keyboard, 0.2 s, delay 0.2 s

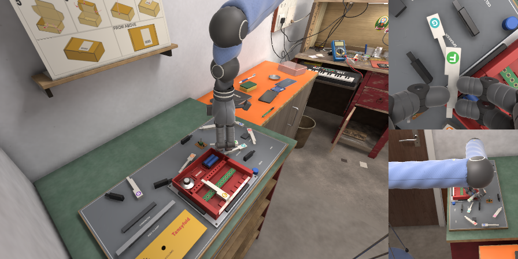R 75 449 504, 1 100 -3, 6 -3 -100, 6, tips 0 -16 159, 15 13 160, -15 13 160. Camera 524, -3 60 80, 100 4 0

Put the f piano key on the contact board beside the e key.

> a11 f1 s47 e15 x6
